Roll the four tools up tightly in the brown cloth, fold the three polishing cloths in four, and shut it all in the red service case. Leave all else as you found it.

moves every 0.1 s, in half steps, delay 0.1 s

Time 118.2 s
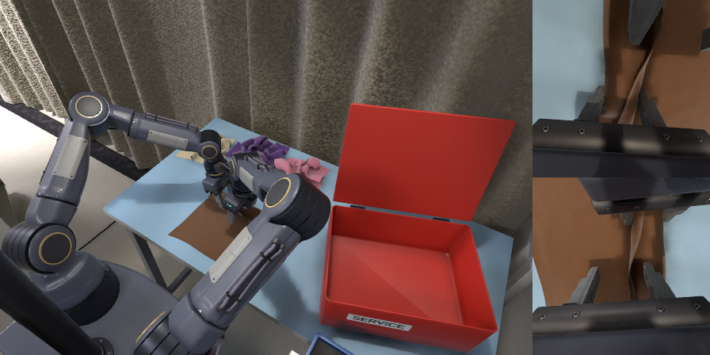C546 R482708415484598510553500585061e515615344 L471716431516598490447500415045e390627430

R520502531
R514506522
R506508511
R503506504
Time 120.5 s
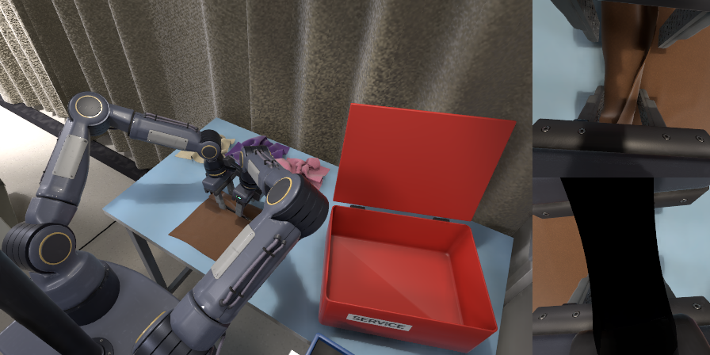C546 R486710421484598510553500585061e516618347 L471716431516598490447500415045e390627430

hold
hold
hold
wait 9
R498492498
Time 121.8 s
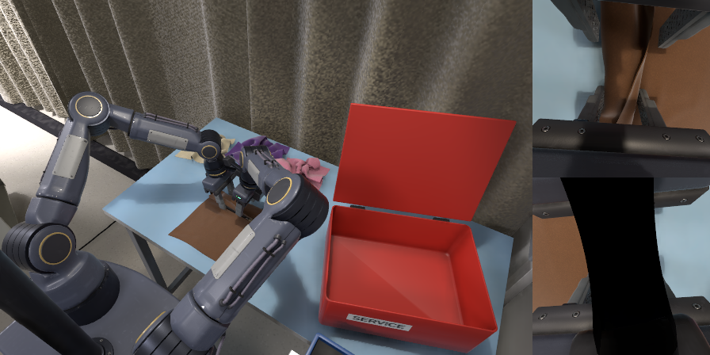C546 R486710421484598510553500585061e516618347 L471716431516598490447500415045e390627430

R498488498
R500482502
R505484507
R511490514
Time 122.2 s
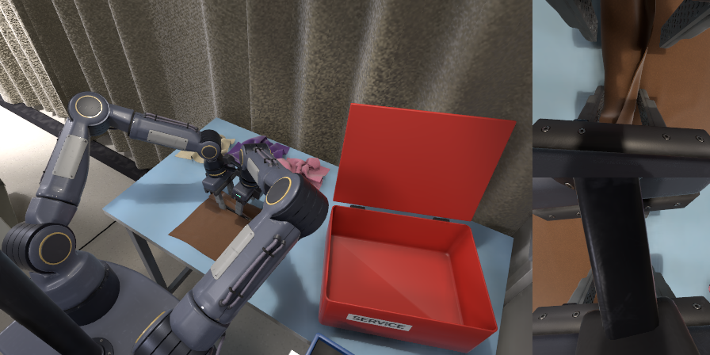C546 R486707422484598510553500585061e515617347 L471716431516598490447500415045e390627430

R511500518
R508510513
R505516505e510522508
R500518498e509516505
